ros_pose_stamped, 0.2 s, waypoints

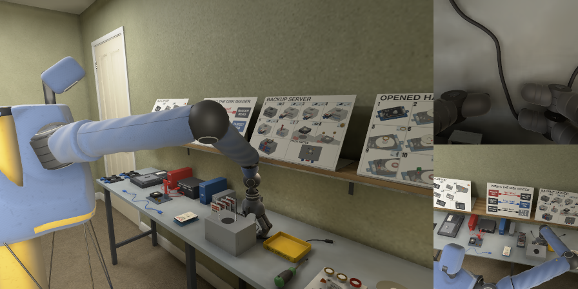R 791 -413 3, 6 2 -100, 35 -94 1, 29, tips 0 -26 158, 15 25 160, -15 25 159. Base. Camera 142 -1267 621, 47 86 -18, 87 -48 -3
pose: {position: {x: 0.7910, y: -0.4130, z: 0.0028}, orientation: {x: -0.983, y: -0.180, z: -0.032, w: 0.002}}
gripper: {position: 0.0288}
thumb: {thumb_x: 0.0000, thumb_y: -0.0265, thumb_z: 0.1584}
index: {index_x: 0.0152, index_y: 0.0249, index_z: 0.1601}
middle: {middle_x: -0.0152, middle_y: 0.0248, middle_z: 0.1595}
base: {forward: 0.0000, left: 0.0000, turn_left: 0.000}

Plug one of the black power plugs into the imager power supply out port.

pose: {position: {x: 0.7882, y: -0.4135, z: 0.0008}, orientation: {x: -0.983, y: -0.181, z: -0.027, w: 0.004}}
gripper: {position: 0.0245}
thumb: {thumb_x: 0.0000, thumb_y: -0.0225, thumb_z: 0.1585}
index: {index_x: 0.0152, index_y: 0.0209, index_z: 0.1601}
middle: {middle_x: -0.0152, middle_y: 0.0227, middle_z: 0.1614}
base: {forward: 0.0000, left: 0.0001, turn_left: 0.001}
